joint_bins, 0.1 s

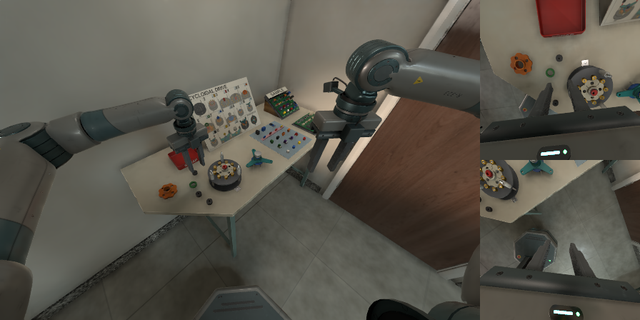R joints 106 56 -84 130 -71 98 -104, 438 -263 1008, 0 0 -100, 0 -100 0, 50. L joints 86 33 -83 104 87 -94 111, 593 139 877, 1 -1 -100, 64 -77 1, 41. Torso joints 619. Base. Camera 137 -6 1348, 71 -5 -70, -7 -100 0

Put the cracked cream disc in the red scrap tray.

129 128 128 128 129 128 128 100 132 118 126 120 130 128 130 81 126 128 128 128
